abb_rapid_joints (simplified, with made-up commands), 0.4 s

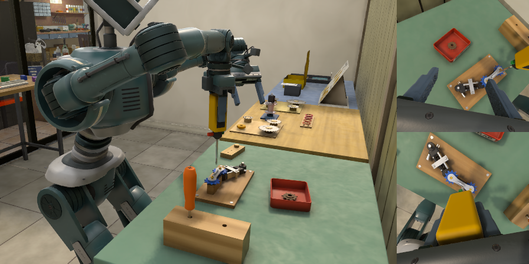R joints 116 12 -92 100 -65 88 45, 359 27 248, 1 1 -100, 68 -73 0, 42. L joints 109 74 -90 127 103 -62 5, 418 193 262, 41 -50 -77, -77 -64 1, 80. Torso joints 348. Base. Camera 629 -897 516, -32 89 -32, 94 34 2
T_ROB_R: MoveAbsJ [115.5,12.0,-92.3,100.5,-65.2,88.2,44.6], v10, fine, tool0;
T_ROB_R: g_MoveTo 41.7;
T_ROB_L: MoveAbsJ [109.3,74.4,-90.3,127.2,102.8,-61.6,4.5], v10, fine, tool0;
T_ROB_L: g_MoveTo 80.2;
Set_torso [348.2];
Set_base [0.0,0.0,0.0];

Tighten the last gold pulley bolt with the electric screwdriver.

T_ROB_R: MoveAbsJ [113.7,17.8,-94.2,106.6,-67.3,86.5,45.8], v100, fine, tool0;
T_ROB_R: g_MoveTo 31.8;
T_ROB_L: MoveAbsJ [109.3,74.4,-90.3,127.3,102.7,-61.6,4.6], v10, fine, tool0;
Set_base [-0.2,0.0,0.0];
